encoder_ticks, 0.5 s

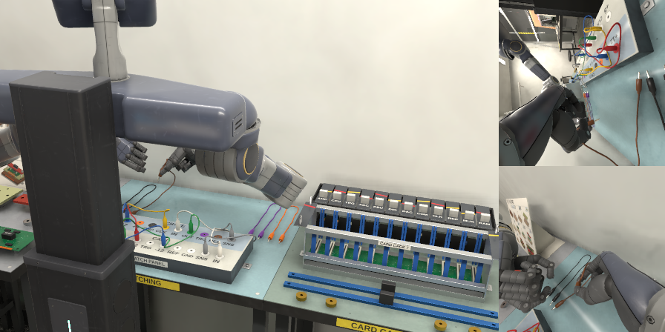R joints 8 58 -66 64 80 -49 33, 527 162 128, -42 64 -64, 89 43 -16, 0, tips 14 35 124, 16 55 125, 6 45 63, -10 43 56, -22 42 51. L joints 62 66 -82 74 124 -86 -149, 492 204 143, 48 -59 -65, 77 64 0, 6, tips 18 -32 106, 18 -62 108, 6 -43 74, -10 -41 66, -21 -39 59. Torso joints 559. Base. Camera -829 -551 787, 88 28 -39, 31 -95 1
2136,2707,1296,2779,2959,1490,2424,0,14,35,124,16,55,125,6,45,63,-10,43,56,-22,42,51,2754,2803,1117,2893,3457,1069,348,6,18,-32,106,18,-62,108,6,-43,74,-10,-41,66,-21,-39,59,559,0,0,2048

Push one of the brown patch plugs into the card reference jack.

2136,2707,1296,2779,2959,1490,2424,0,18,64,111,22,27,110,6,44,64,-11,43,57,-22,42,51,2774,2850,1053,2970,3404,1167,573,6,18,-31,107,18,-61,108,6,-43,74,-10,-41,66,-21,-39,59,559,0,0,2048
